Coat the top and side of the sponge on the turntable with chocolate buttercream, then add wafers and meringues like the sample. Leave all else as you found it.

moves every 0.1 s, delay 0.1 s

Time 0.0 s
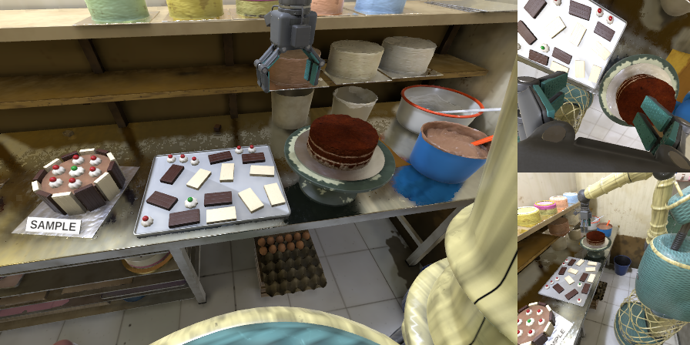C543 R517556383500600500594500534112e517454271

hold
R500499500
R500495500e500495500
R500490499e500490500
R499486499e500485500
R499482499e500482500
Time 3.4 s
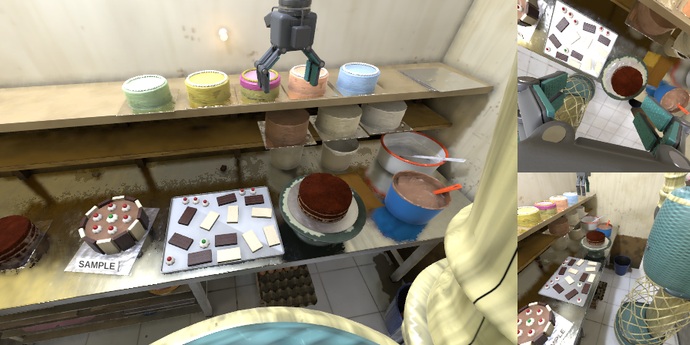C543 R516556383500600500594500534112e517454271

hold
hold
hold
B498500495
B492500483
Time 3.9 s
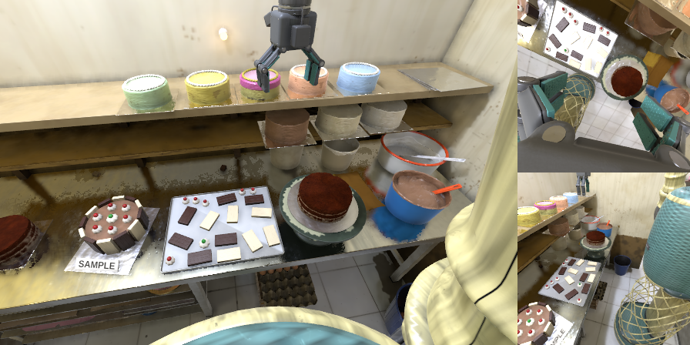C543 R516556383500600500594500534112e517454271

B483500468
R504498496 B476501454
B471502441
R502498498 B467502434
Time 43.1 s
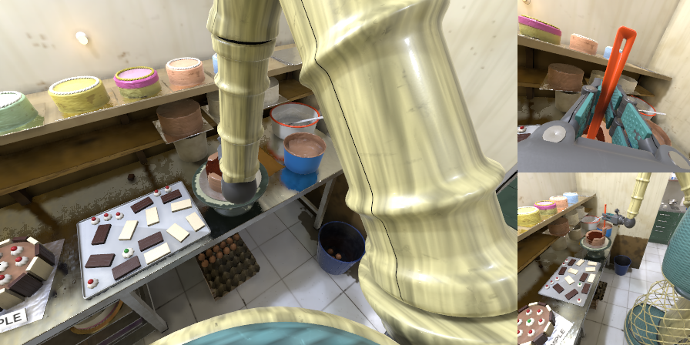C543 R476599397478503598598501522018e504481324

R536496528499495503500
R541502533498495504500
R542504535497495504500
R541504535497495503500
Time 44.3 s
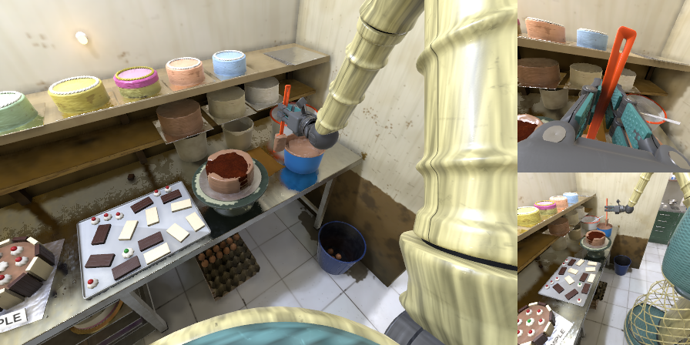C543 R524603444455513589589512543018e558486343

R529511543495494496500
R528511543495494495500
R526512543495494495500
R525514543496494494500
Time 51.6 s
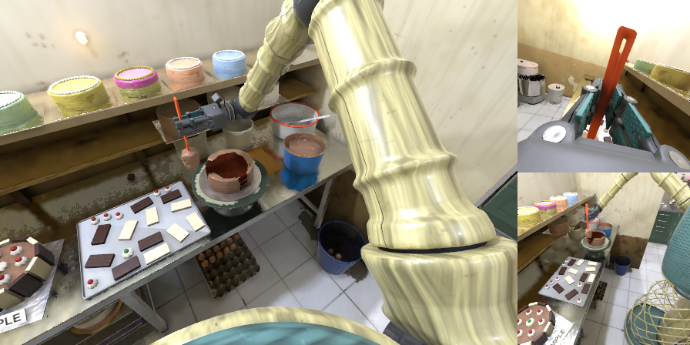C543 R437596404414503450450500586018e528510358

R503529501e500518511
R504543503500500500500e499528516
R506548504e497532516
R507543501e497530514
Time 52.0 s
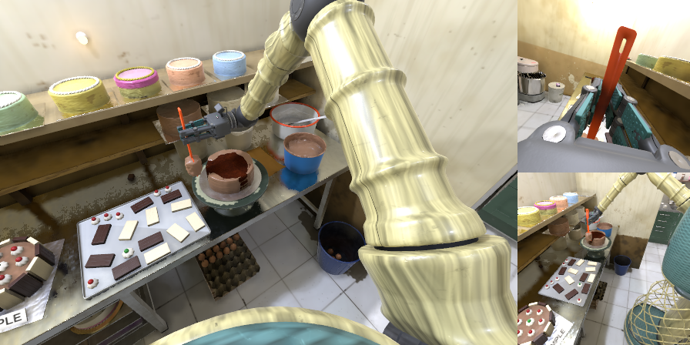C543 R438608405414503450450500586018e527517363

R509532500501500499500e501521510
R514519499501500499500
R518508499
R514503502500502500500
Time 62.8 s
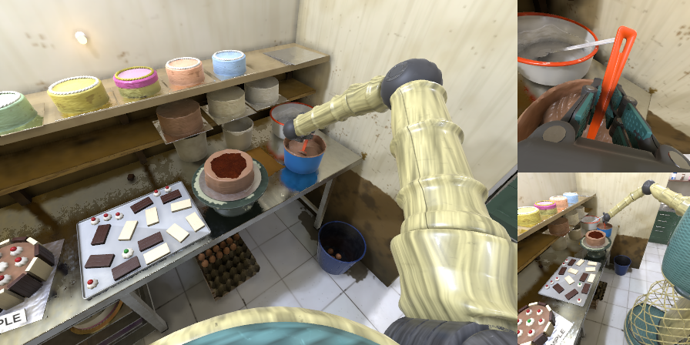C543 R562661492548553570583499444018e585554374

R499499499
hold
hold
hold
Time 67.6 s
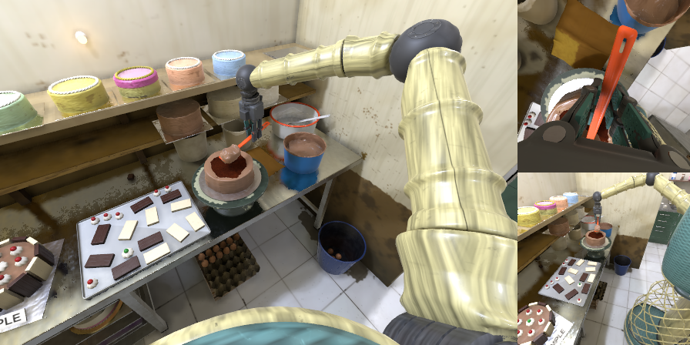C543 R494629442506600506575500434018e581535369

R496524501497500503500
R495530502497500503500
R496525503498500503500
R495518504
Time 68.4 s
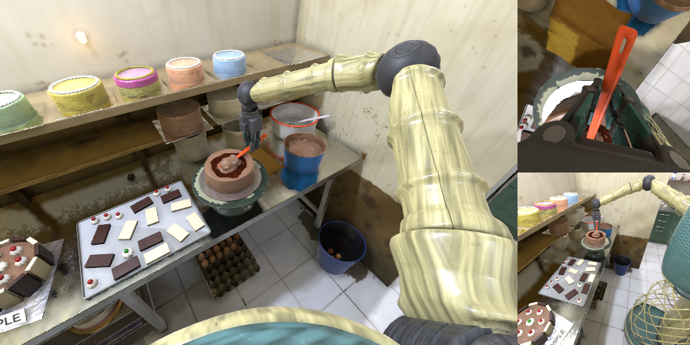C543 R492644443502600502575500434018e579544373

R501498471
R486499475
R473500484
R468500500499500500500
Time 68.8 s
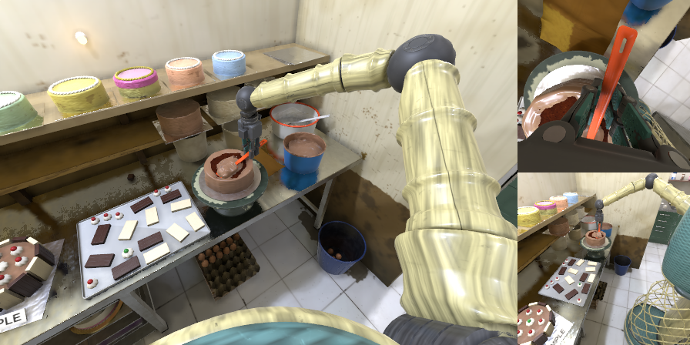C543 R489644433501600502575501434018e583541371

R470500513
R477499523
R484499529
R492501532500500501500
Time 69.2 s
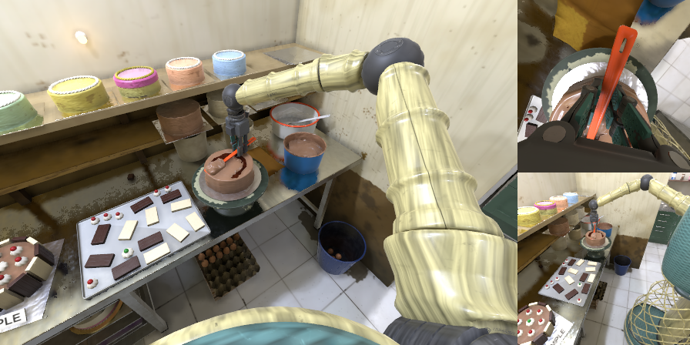C543 R478644439501600501575500434018e571544374

R500502533500500501500
R509504532499500502500
R518505529498500503500
R526505523498500503500
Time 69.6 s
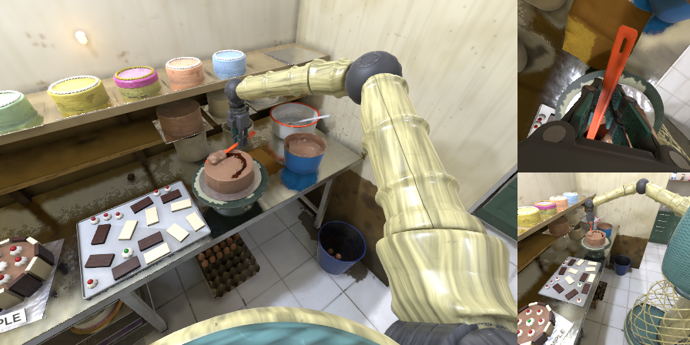C543 R479646453499600499575500434018e564551377

R530503516499500502500
R533502507499500501500
R534500499499500501500
R532499490
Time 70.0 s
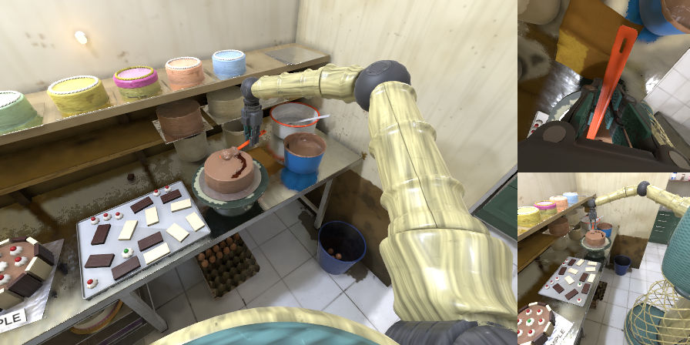C543 R493647459497600497575500434018e571555377

R528499482e531489491
R522499475
R516498470
R507497467500500499500
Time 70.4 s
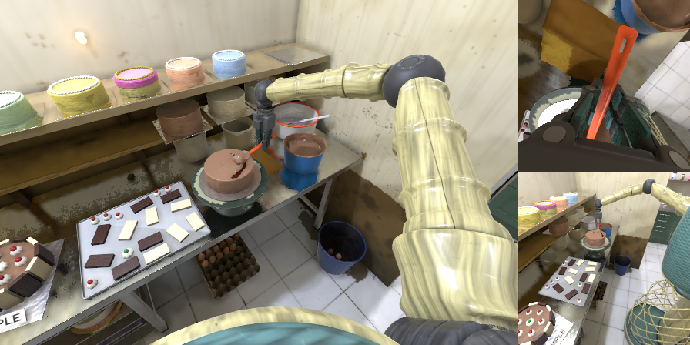C543 R504648451496600497575501434018e585551373

R500495465501500498500
R495494465501500498500
R492493465501500498500
R500496466
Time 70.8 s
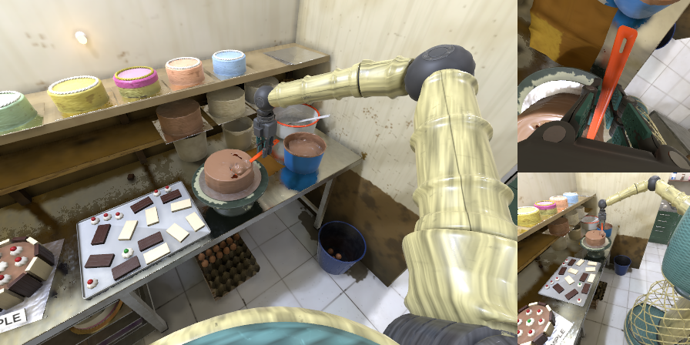C543 R504646436498600500575501434018e594545369

R511501466499500500500
R518503469497500502500
R521501472496500503500
R517492477
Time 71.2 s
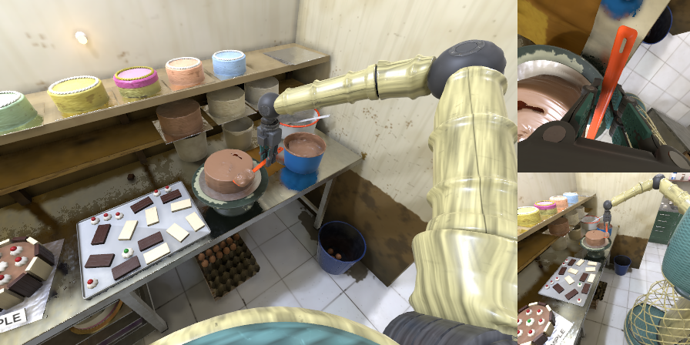C543 R509646422498600499575501434018e602542365

R512483483
R508482492
R507487499500501499500
R504494502
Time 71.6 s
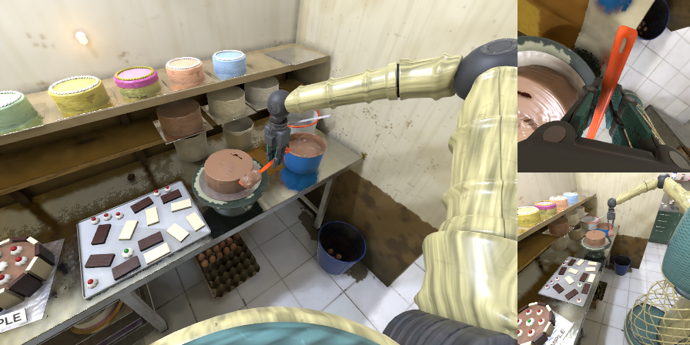C543 R515641416497600497575501434018e612541360

hold
hold
hold
R507494510504500500500
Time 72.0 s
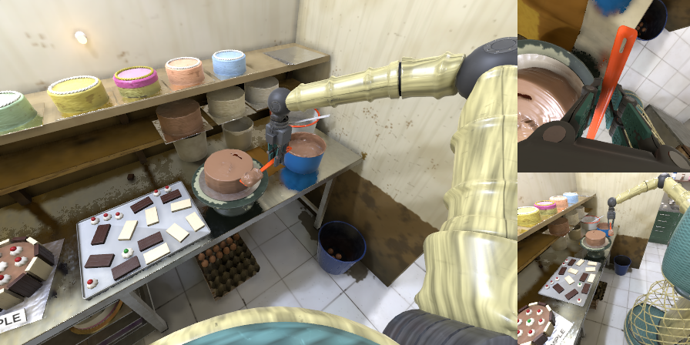C543 R516640417497600497575500434018e613540359

R516491522508500500500
R523488532511501500500
R528486537513502499500
R529485538513502497500
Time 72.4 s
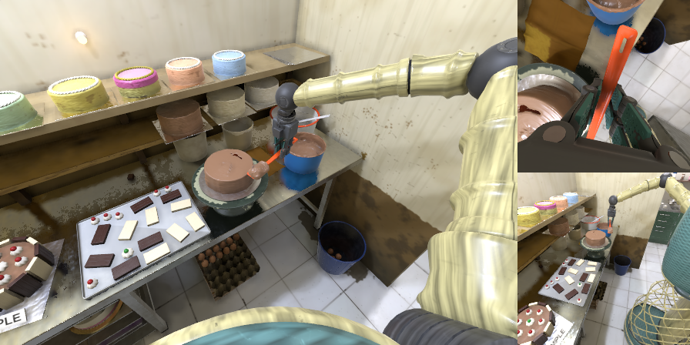C543 R523636428498599510574509433018e616539356

R530486538513502496500
R530486537513502496500
R530487535513502495500
R529488535513503494500
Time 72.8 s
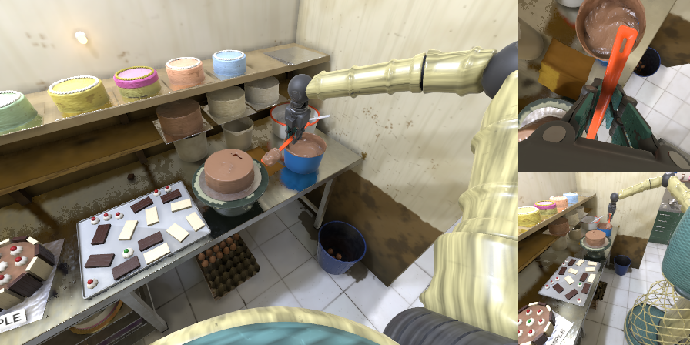C543 R537630444503596529573518433018e621538353

R528488534512503493500
R526489533511503491500
R525490533510503491500
R524491533509503490500
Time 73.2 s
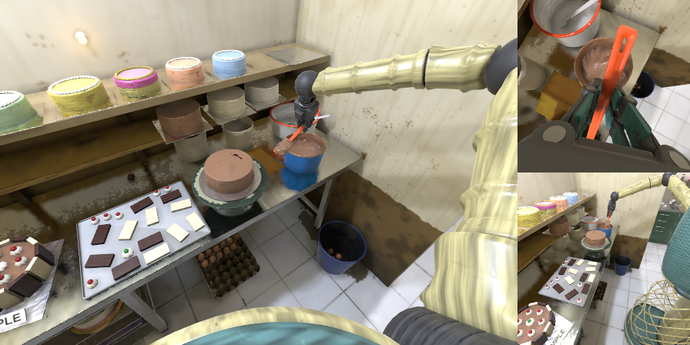C543 R549626460515588544572521433018e620536353

R523493532509503489500
R521494531509503487500e482499511
R518494532508503486500
R516495532507503486500
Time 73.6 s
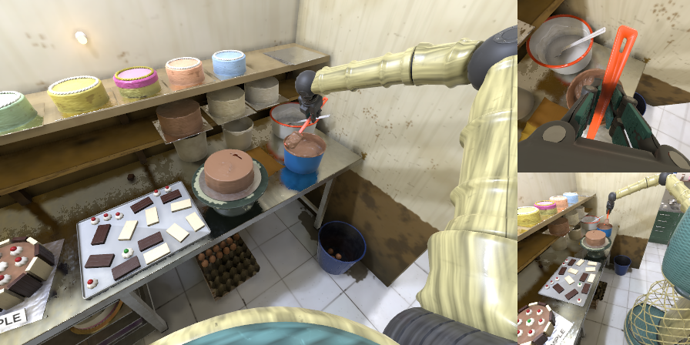C543 R559623474531578554572517433018e613535356

R514497532506502485500
R511500532506502484500
R508505530505501484500
R503517523504501486500
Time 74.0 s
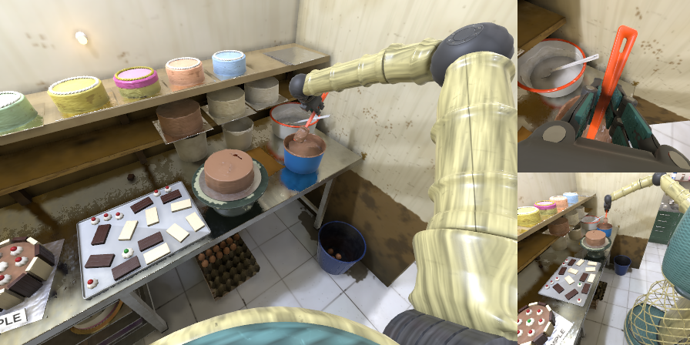C543 R565623489550564558572507431018e600535363

R499531512502500490500
R495543502501500495500
R493550495
R492552492
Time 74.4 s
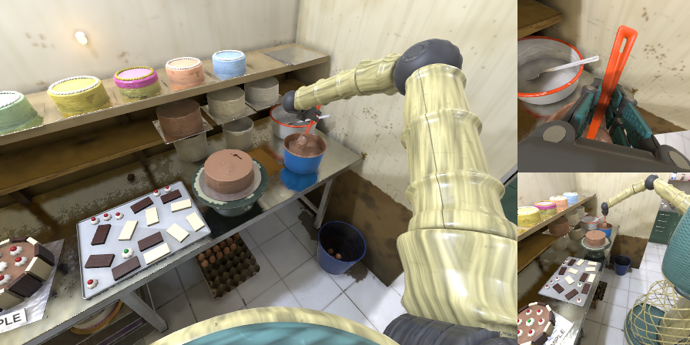C543 R565638493557557559572500430018e587543370

R492551492e492528508
R494544493
R498536496
R506522505
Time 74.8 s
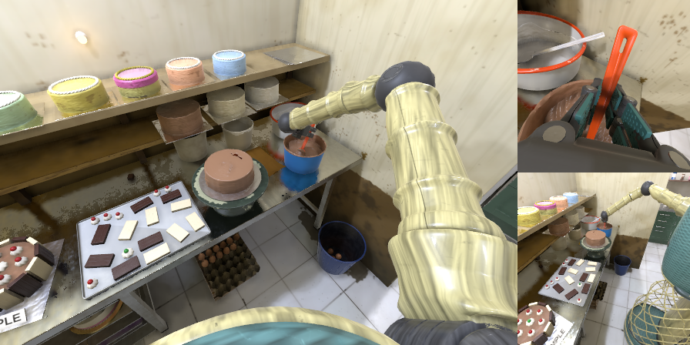C543 R563659491557557559572500430018e583555374

R515509515
R522501523
R525496526
R519488519500499501500
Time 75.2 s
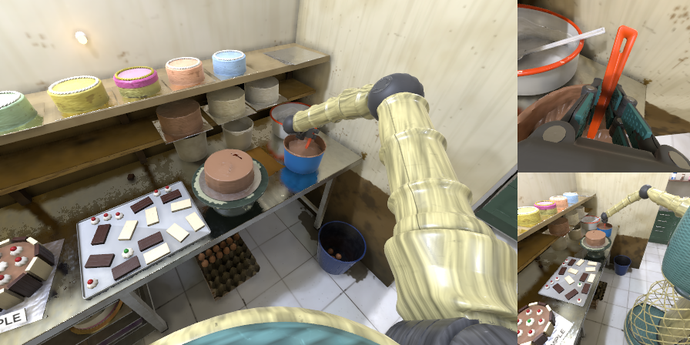C543 R570663499557557559572500430018e581562376

R509476510499499502500
R502462502497500503500
R500453499496500504500
R499451499495500505500
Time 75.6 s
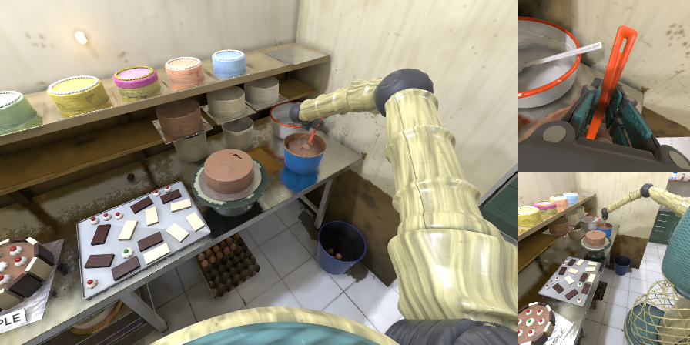C543 R574652503555560558572500431018e584559375

R497453498494500505500
R494456496494500505500
R488461492494500506500e511483493
R478471486493500507500
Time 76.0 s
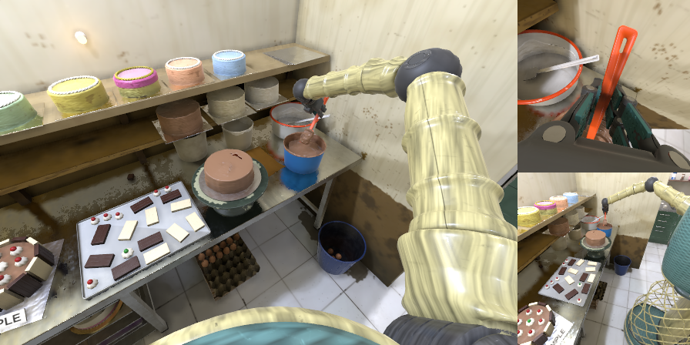C543 R572633501550569553573500431018e590548371

R471482481492500507500
R467490478492500507500
R464493477492500508500
R464495476492500508500
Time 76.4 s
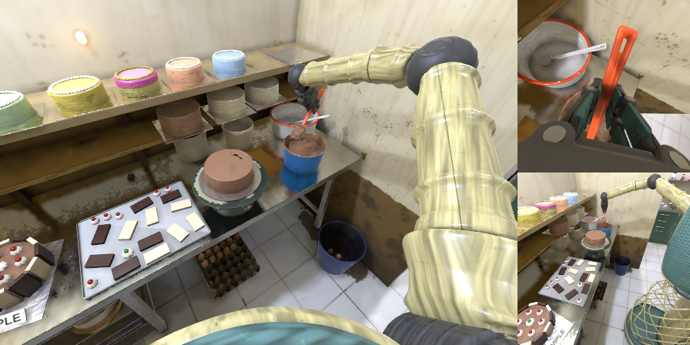C543 R561625493542579545573500432018e592542368

R464495475492500507500
R463496474492500507500
R462497474492500507500
R462499474491499508500
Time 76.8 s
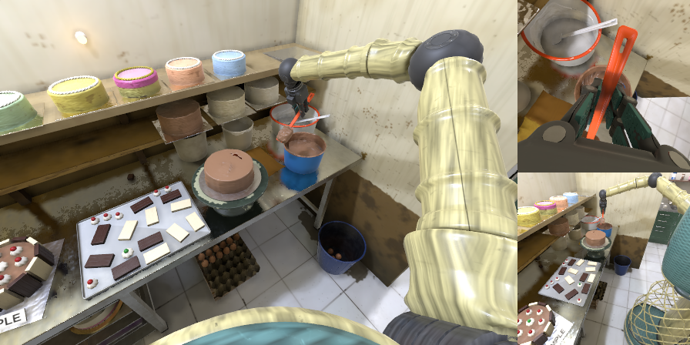C543 R545623483532588536573501432018e592539367

R462500473491499508500
R462502472492500507500
R461502471492500507500
R460503471492499507500
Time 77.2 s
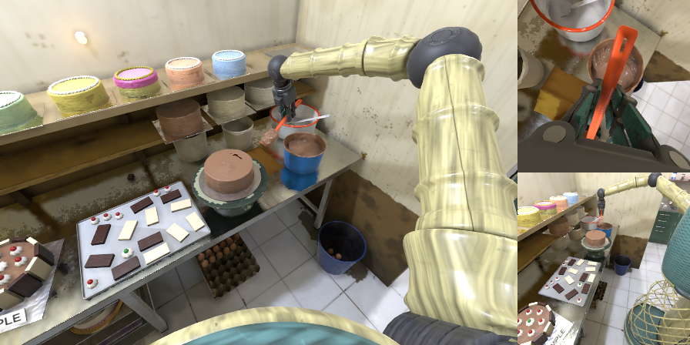C543 R529624471523594525574500433018e591538368

R459504470492499507500
R460505469491500507500
R460505469491500507500
R458507468492500507500
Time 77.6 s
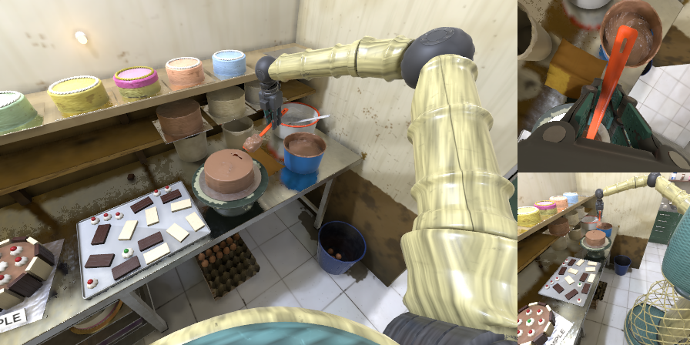C543 R513625458513598514574500433018e588538369

R458507469492499507500
R464506472493499506500
R471505477494500505500
R481504484496500504500
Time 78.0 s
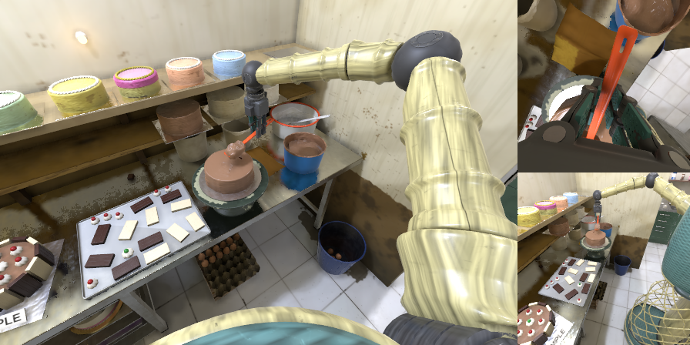C543 R497628446504600504575500434018e585540370

R490503491
R496501496499500501500
hold
R499499499
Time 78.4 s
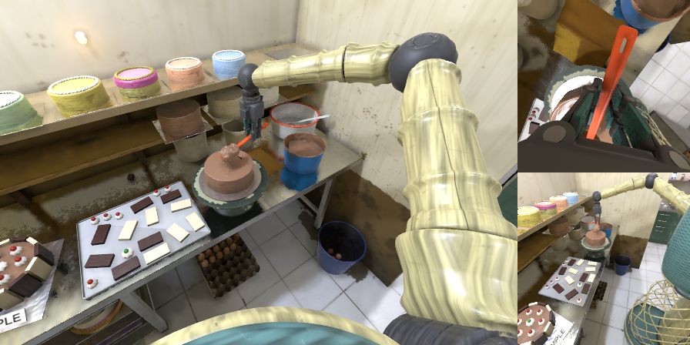C543 R493629443501600502575500434018e583541371

R499499499
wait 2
R498510498499500501500
R497522497
R497528497498500501500
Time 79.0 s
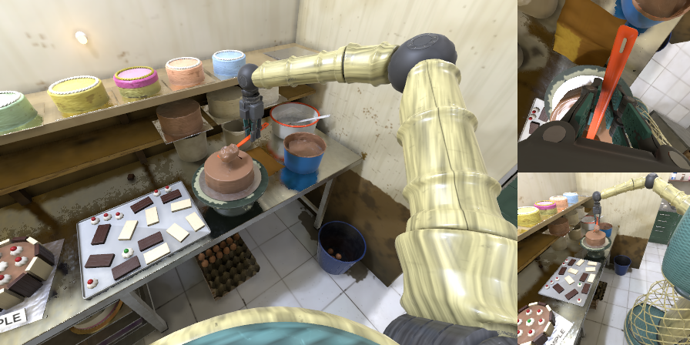C543 R492631443501600501575500434018e583542371

R496526497
R495519495499500501500
R495513494
R499507499500500501500
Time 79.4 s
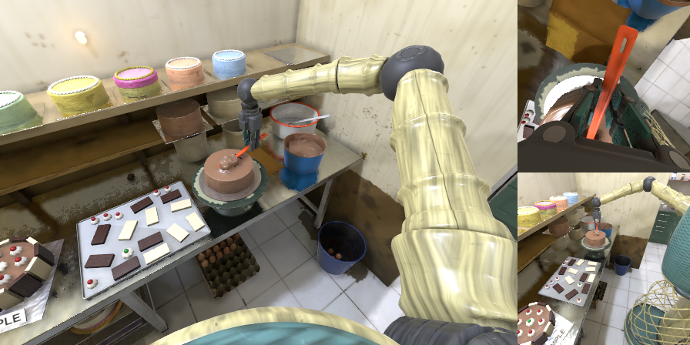C543 R491643441500600499575499434018e581548373

R506506505499500502500
R514506512497500502500
R520506517497500503500
R522504519498500503500
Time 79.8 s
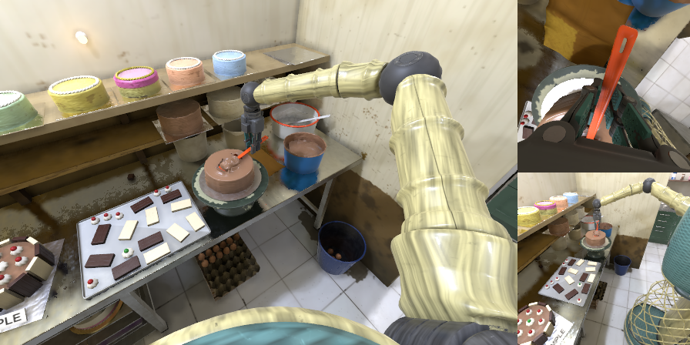C543 R493646444498600497575499434018e583550374

R522502518499500502500
R515501517
R505499517
R491499517
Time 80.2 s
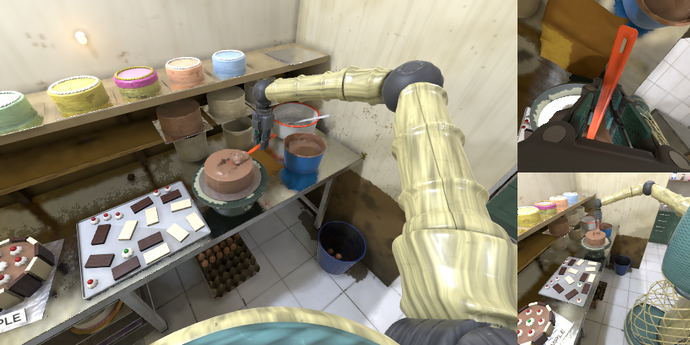C543 R502647452495600495575500434018e586555374

R482499518
R482499519
R489499521500500500500
R504500523
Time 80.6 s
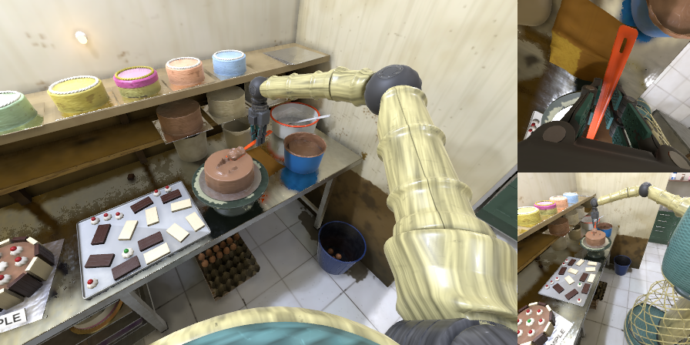C543 R497647460496600495575500434018e576558376

R516499526
R523498527
R523497526
R518489522
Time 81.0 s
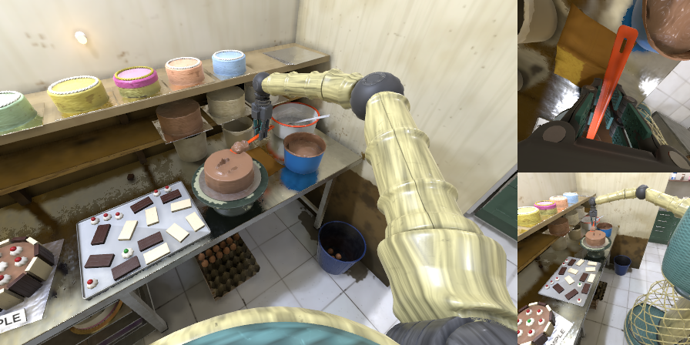C543 R502647472495600494575500434018e570562378

R514481518
R513478511502501498500
R515481505503502497500
R513487501503502498500
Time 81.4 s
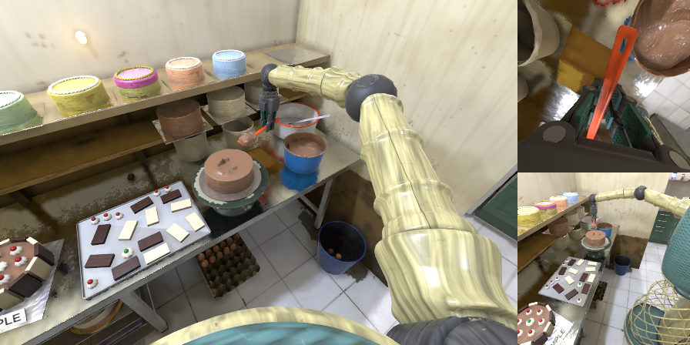C543 R510641480496600495575500434018e568563378

R508493499501501499500
hold
hold
hold
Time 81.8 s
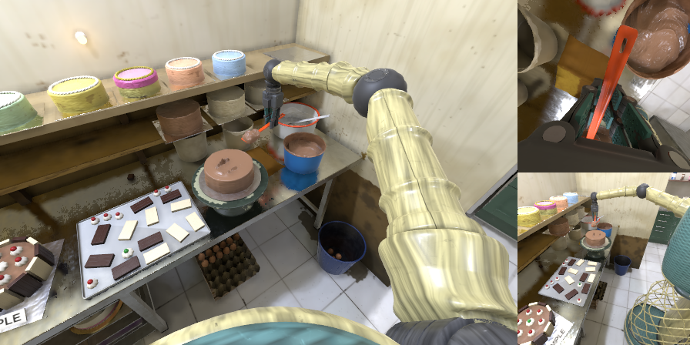C543 R513638480498600498574500432018e571560377

R500498499
hold
hold
R488503504
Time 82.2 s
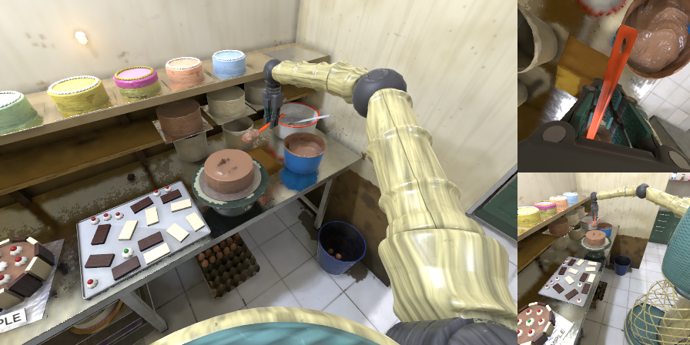C543 R514638480498600498574500432018e571560378

R475508507499499501500
R465513510498499501500
R462513511498499501500
R464512507499499502500
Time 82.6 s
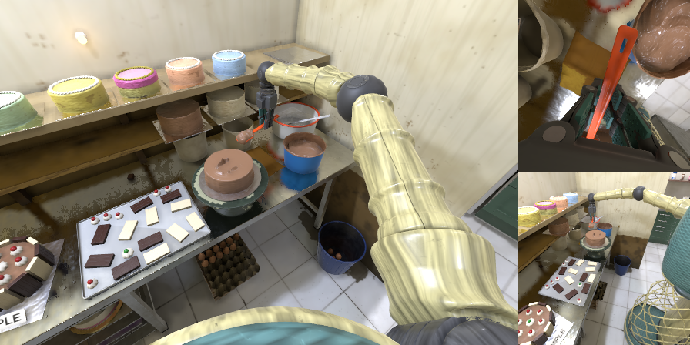C543 R505641483497600496574499433018e560565379

R468511502500499502500
R475507492
R480504481
R486500473
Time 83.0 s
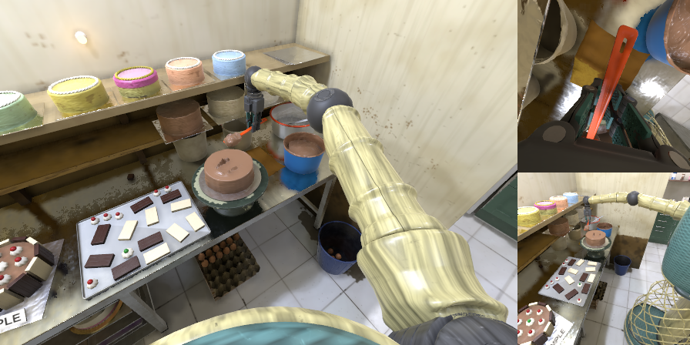C543 R491647484496600494575499434018e546572380

R488499469
R488498469
R487499468e518483498
R488498468
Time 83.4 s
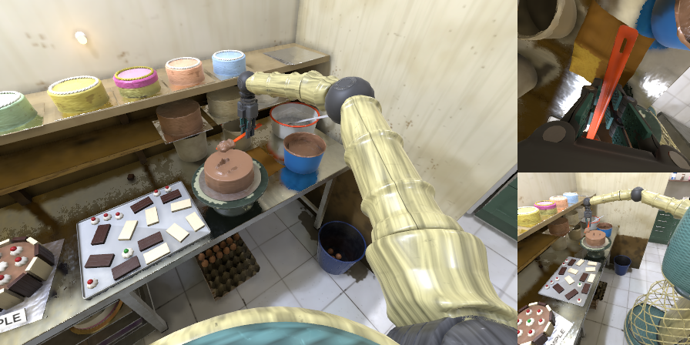C543 R485647472495600495575500434018e557564379

R489498467
R493498468
R499499469
R510498473
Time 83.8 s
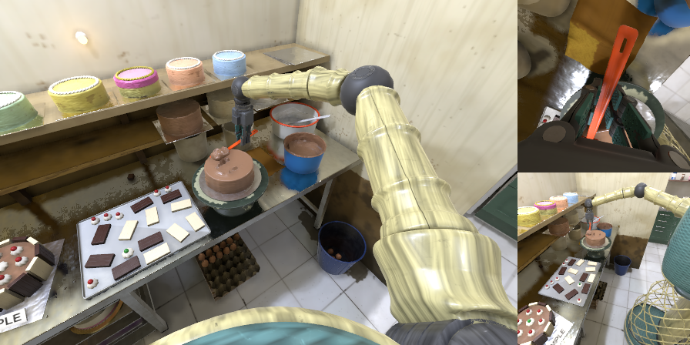C543 R480647458495600495575500434018e565558378

R518498476
R523498478
R524499479
R524499479
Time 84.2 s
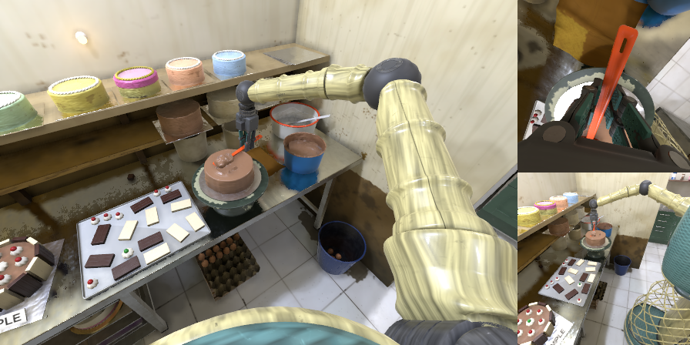C543 R487647447495600495575501434018e577553375

R523498479
R523499479
R523499479
R523499478
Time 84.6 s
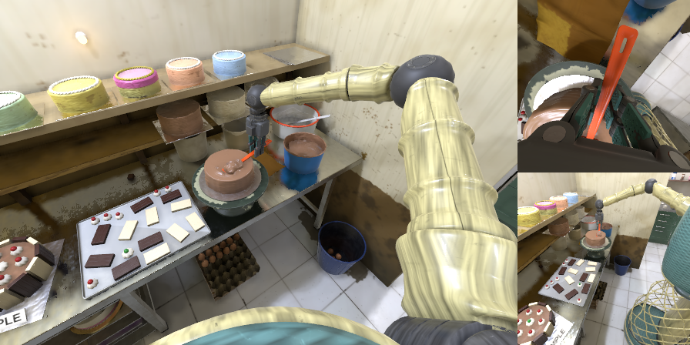C543 R498647438495600495575501434018e591551371

R524499476
R525498475
R526497475
R525493478
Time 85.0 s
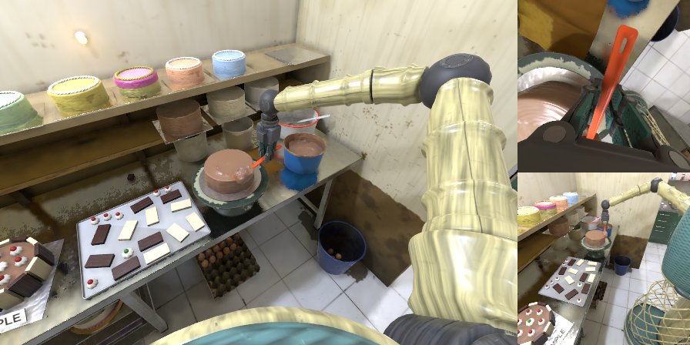C543 R508647428495600496575501434018e604549366

R524487482
R520483489
R515481496
R507487499
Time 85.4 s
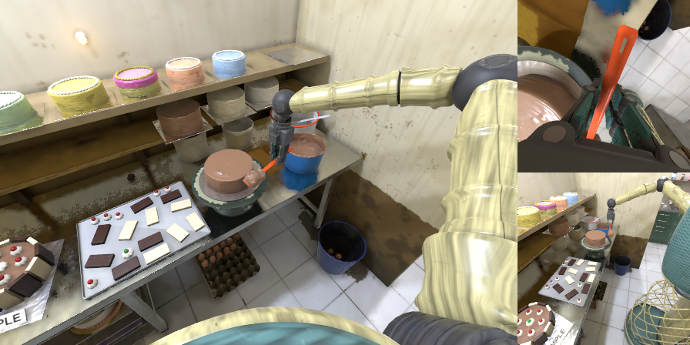C543 R519642421495600495575501434018e616547359

R502495500499500499500
hold
hold
hold
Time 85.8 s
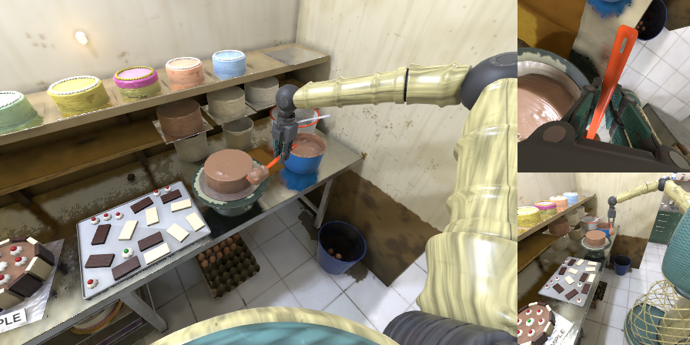C543 R521639420496600495575500434018e618546358

hold
R507498510501502499500
R516498521503504498500
R524497530505505496500
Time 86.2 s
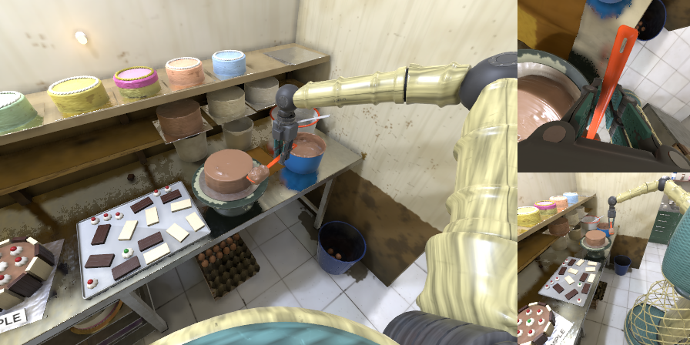C543 R522639422497600495574499433018e617546358

R529496536507506494500
R530493538508507493500
R529493537508507493500
R529492536508507492500
